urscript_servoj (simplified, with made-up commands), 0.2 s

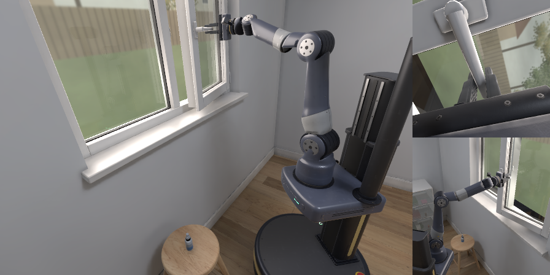R joints 64 17 52 57 34 -142, 418 -494 1418, 81 -59 1, 0 1 100, 17. Torso joints 416. Camera 569 665 1395, -7 -89 -45, -99 12 -8
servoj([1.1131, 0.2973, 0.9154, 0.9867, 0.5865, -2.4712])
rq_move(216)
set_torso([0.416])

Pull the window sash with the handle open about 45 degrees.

servoj([1.2373, 0.2405, 0.9861, 1.2005, 0.7730, -2.6536])
rq_move(254)
